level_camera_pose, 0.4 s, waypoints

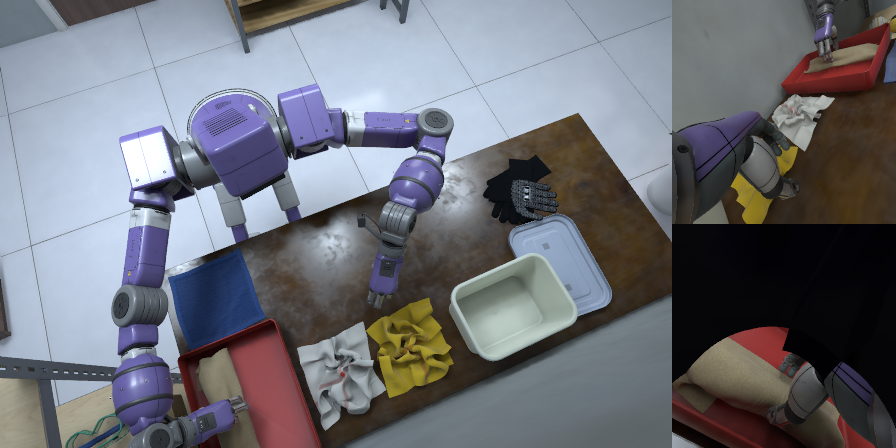R -273 1155 -52, 3 100 1, 93 -3 37, 55, tips 15 12 125, 24 82 126, 6 82 126, -10 40 66. L 100 1097 239, -1 100 -8, 19 8 98, 45, tips 15 -17 124, 24 -77 126, 7 -76 126, -10 -40 66. Base. Camera 1200, 0 94 35, 100 0 0
R432789237503600501593497537055t500500500i500500500m500500500r500500500 L525774310499600492519508598045t500500500i500500500m500500500r500500500 B500500500

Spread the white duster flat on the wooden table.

R432786237504600501593496537055i500499500m500499500 L525774310499600491518509598045r500500501
